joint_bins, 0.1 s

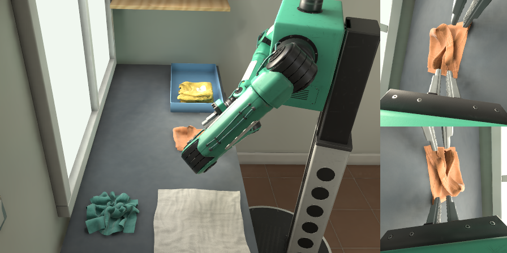R joints 30 53 -94 120 -31 -43 -1, 396 -126 818, 66 47 -58, 53 25 81, 12. L joints 38 14 -111 110 -22 -103 32, 362 -15 823, 82 2 -57, -55 -26 -80, 12. Torso joints 756. Base. Camera 74 1309 1782, 22 -80 -55, -96 -29 3

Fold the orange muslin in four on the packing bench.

128 128 128 128 128 128 128 29 128 128 128 128 128 128 128 27 128 128 128 128
